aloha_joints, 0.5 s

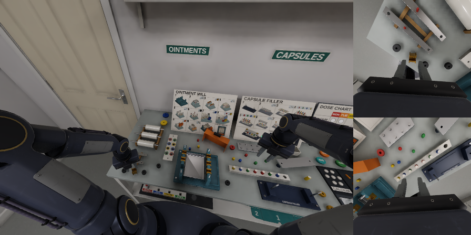R joints -2 13 -17 102 -18 61 24, 410 -339 174, 0 0 -100, -50 -87 0, 30. L joints 36 9 18 135 -39 36 47, 287 302 66, 1 -1 -100, 56 -83 1, 33. Torso joints 588. Base. Camera 53 15 706, 71 13 -69, 18 -98 0
[0.628, 0.165, 0.315, 2.350, -0.672, 0.627, 0.818, 0.30, -0.041, 0.234, -0.298, 1.785, -0.312, 1.068, 0.418, 0.27, 0.588, 0.000, 0.000, 0.000]

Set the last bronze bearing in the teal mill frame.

[0.672, 0.235, 0.346, 2.359, -0.798, 0.584, 0.932, 0.30, -0.042, 0.232, -0.298, 1.787, -0.313, 1.068, 0.419, 0.27, 0.588, 0.000, 0.000, 0.000]
